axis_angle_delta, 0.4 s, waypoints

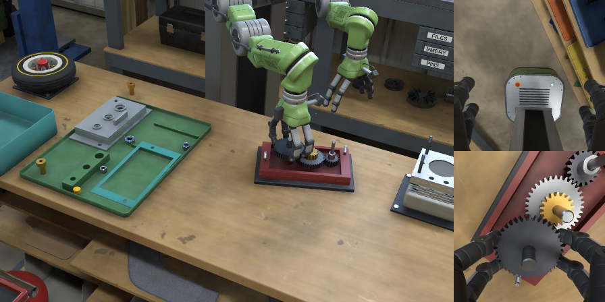R 537 -305 74, -1 1 -100, 100 -5 -1, 62, tips 18 -39 146, 18 39 146, -18 38 146, -18 -39 146. L 386 46 31, 0 0 -100, 0 -100 0, 126, tips 18 74 147, 18 -74 147, -18 -74 147, -18 74 147. Base. Camera 1491 -1130 984, -67 44 -60, 54 84 2

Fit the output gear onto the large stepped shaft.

right position: 0.0 0.0 -0.6; rotation: -0.62 0.78 -0.05 0.2; gripper: 4.8; thumb: 0.0 3.5 -1.0; index: 0.6 -4.9 -1.9; middle: 0.6 -4.8 -2.0; ring: 0.6 4.8 -1.9
left position: 0.0 0.0 0.0; rotation: -0.57 -0.82 0.01 0.1
base: 0.0 0.1 0.0
